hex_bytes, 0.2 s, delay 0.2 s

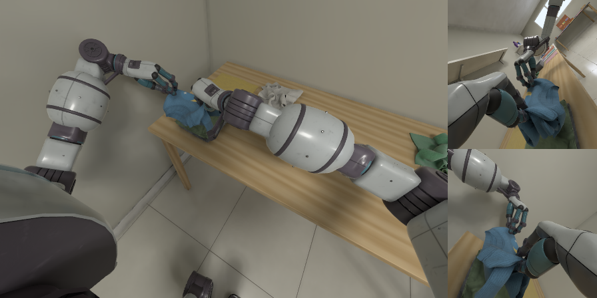R -71 409 506, -13 81 58, -63 -52 58, 1, tips 20 43 154, 34 63 155, 7 66 156. L -211 410 577, 56 81 17, -82 52 25, 0, tips 20 -46 154, 29 -66 156, 6 -65 156. Base. Head 26 54. Camera 1390, 0 81 58, 100 0 0

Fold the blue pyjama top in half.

8A37E07C2847889843FFF8008008008008008008008008008A182E7BA7CA8887BEFFF800800800800800800800800800800800800800800
